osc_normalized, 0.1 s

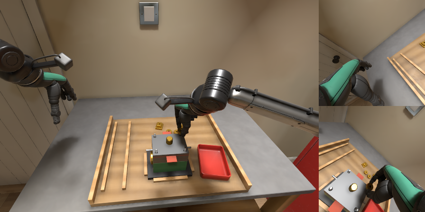R 509 -112 142, 0 0 -100, 99 14 0, 8, tips 15 30 124, 16 62 125, 7 44 64, -10 41 57, -22 41 52. L 563 241 206, 0 0 -100, -100 0 0, 96, tips 15 12 123, 21 -106 124, 4 -106 125, -13 -107 122, -28 -104 102. Base. Camera 152 -8 484, 82 -8 -57, -9 -100 1

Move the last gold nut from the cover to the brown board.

[-0.004, 0.000, 0.022, -0.001, 0.000, -0.013, 1.00, 0.000, 0.000, 0.000, 0.000, 0.000, 0.000, 0.000, 0.000, 0.000, 0.000, 0.000, 0.000, 0.000, 0.000, 0.000, 0.000, 0.000, 0.000, 0.000, 0.000, 0.000, -1.00, 0.000, 0.000, 0.000, 0.000, 0.000, 0.000, 0.000, 0.000, 0.000, 0.000, 0.000, 0.000, 0.000, 0.000, 0.000, 0.000, 0.000, 0.000]
